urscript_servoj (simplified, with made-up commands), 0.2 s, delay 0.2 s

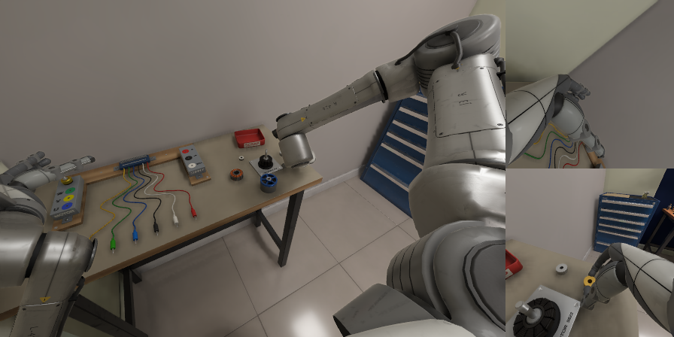R joints 97 76 -119 114 -132 73 -11, 587 -436 18, 51 4 -86, 7 -100 0, 10, tips 17 32 122, 19 68 123, 7 48 67, -11 46 60. L joints 26 22 -26 138 -17 -84 132, 617 171 238, 81 -58 -9, -57 -81 15, 104, tips 9 10 133, 25 -112 135, 7 -113 135, -11 -113 131. Torso joints 623. Base. Head -27 41. Camera 130 -40 509, 67 -34 -66, -45 -89 0
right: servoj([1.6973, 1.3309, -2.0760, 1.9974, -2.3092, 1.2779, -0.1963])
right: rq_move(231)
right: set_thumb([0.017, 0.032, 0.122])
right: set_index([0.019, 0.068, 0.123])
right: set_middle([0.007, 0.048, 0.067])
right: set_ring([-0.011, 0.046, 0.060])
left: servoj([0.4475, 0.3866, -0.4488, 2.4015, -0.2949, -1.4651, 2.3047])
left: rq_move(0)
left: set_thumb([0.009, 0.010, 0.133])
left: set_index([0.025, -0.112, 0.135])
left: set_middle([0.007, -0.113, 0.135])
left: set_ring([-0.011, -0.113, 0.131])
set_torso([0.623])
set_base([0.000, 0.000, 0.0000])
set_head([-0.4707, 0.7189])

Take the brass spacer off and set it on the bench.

right: servoj([1.6719, 1.3140, -2.0777, 1.9872, -2.3265, 1.2714, -0.1722])
right: rq_move(255)
right: set_thumb([0.017, 0.037, 0.121])
right: set_index([0.020, 0.063, 0.122])
left: servoj([0.4487, 0.3865, -0.4485, 2.4025, -0.2944, -1.4669, 2.3043])
set_base([0.000, 0.000, -0.0002])
